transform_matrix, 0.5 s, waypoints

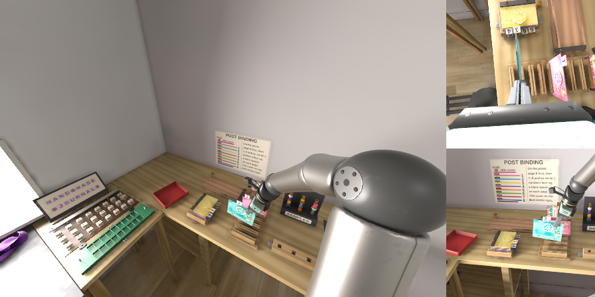R 481 -37 171, 28 30 -91, 79 -61 4, 2. Base. Camera 24 139 736, 88 -11 -46, -12 -99 0
matrix: 0.545 0.792 0.276 0.481 0.733 -0.609 0.302 -0.037 0.407 0.038 -0.913 0.171; gripper: 0.002
base: 0.000 0.000 0.000

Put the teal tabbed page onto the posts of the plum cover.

matrix: 0.726 0.582 0.365 0.507 0.532 -0.813 0.237 0.035 0.435 0.022 -0.900 0.204; gripper: 0.000
